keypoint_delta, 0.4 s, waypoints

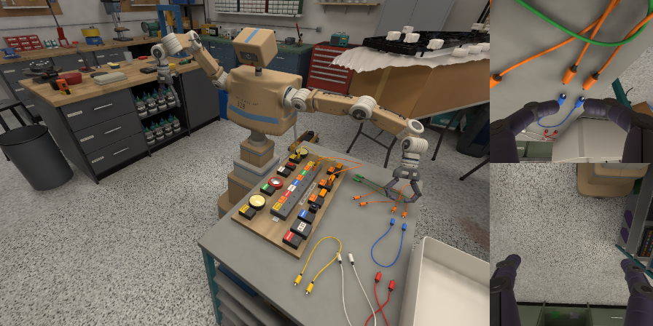R -399 438 1125, -1 100 -2, 80 0 -60, 126, tips 0 -74 146, 0 74 147. L 638 667 620, -15 86 -49, 96 0 -29, 27, tips 0 22 130, 0 -22 130. Base. Camera 1551, 0 60 80, 100 0 0

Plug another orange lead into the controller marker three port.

R500500500i500500500 L500505501495500502504500499t500500500i500500500 B500500500
